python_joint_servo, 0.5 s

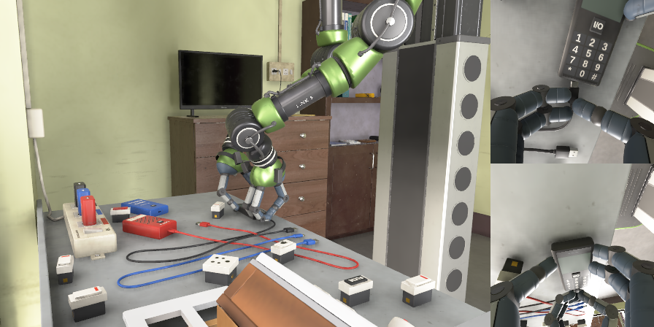R joints 0 -11 77 37 -35 162, 387 -124 740, -11 41 -91, -99 -5 10, 37, tips 0 -26 143, 12 31 146, -12 27 145. L joints -27 17 43 30 -92 31, 379 -13 729, -3 -10 -99, -97 -23 5, 0, tips 0 9 129, 12 -10 131, -12 -7 130. Torso joints 758. Base. Camera 796 774 1003, -41 -90 -16, -91 42 0
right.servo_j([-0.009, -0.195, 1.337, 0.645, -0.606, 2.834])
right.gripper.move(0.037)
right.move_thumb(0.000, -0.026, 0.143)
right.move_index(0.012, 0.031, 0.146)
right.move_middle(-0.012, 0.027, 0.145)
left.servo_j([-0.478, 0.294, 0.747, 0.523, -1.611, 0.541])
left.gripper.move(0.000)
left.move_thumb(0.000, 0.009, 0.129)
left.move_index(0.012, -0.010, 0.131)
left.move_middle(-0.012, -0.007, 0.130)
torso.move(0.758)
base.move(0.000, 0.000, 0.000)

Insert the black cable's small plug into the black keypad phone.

right.servo_j([-0.012, -0.195, 1.328, 0.648, -0.589, 2.824])
right.gripper.move(0.022)
right.move_thumb(0.000, 0.014, 0.123)
right.move_index(0.012, -0.012, 0.126)
right.move_middle(-0.012, -0.009, 0.130)
left.servo_j([-0.486, 0.295, 0.747, 0.527, -1.609, 0.547])
left.move_thumb(0.000, -0.017, 0.103)
left.move_index(0.012, 0.013, 0.114)
left.move_middle(-0.012, 0.014, 0.115)
